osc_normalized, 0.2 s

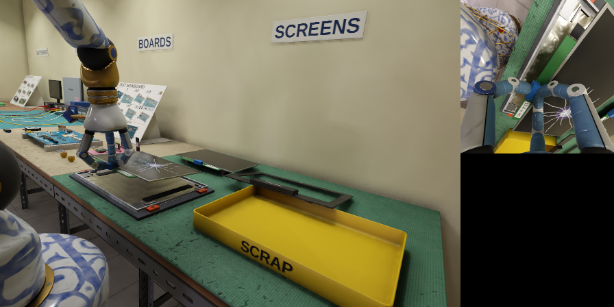R 318 153 56, 9 0 -100, 100 -1 9, 6, tips 0 -19 131, 5 5 133, -5 5 133. Base. Camera 30 -413 247, 78 59 -23, 62 -78 8

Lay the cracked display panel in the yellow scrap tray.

[0.018, -0.149, 0.009, 0.000, 0.000, 0.000, 0.87, 0.000, 0.000, 0.000, 0.000, 0.000, 0.000, 0.000, 0.000, 0.000, 0.000, 0.000, 0.000]
